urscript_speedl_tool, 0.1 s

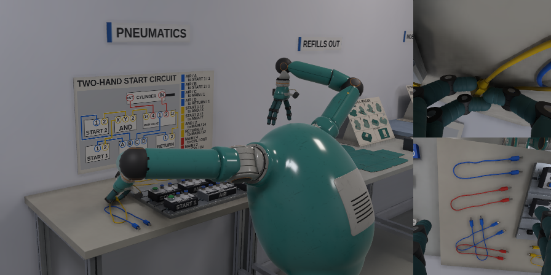R 335 379 1936, 0 100 0, -66 0 -75, 126, tips 0 -75 146, 12 74 147, -12 74 147. L -337 632 1587, -44 77 47, -54 19 -82, 0, tips 0 9 128, 12 -13 130, -12 3 127. Base. Camera 1489, 0 24 97, 100 -2 0

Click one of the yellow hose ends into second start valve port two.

speedl(in_tool([0.000, 0.000, 0.000, 0.00, 0.00, 0.00]), a=5) # right
rq_move(0) # right
set_thumb([0.000, 0.000, 0.000]) # right
set_index([0.000, 0.000, 0.000]) # right
set_middle([0.000, 0.000, 0.000]) # right
speedl(in_tool([0.000, 0.000, 0.000, 0.00, 0.00, 0.00]), a=5) # left
rq_move(255) # left
set_thumb([0.000, 0.000, 0.000]) # left
set_index([0.000, 0.013, -0.003]) # left
set_middle([0.000, 0.000, 0.000]) # left
set_base([0.000, 0.000, 0.00])
